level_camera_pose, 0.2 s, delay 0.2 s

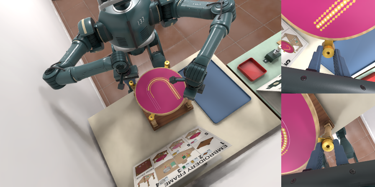R -197 779 396, 0 100 0, -99 0 -11, 25. L 95 778 305, 0 100 0, 43 0 90, 25. Base. Camera 982, -17 91 38, 98 18 0
R451695349500600500401500489025 L524694326500600500543500590025 B500500500

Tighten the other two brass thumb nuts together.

R451695349500600500430500572019 L524695326500600500598500522019
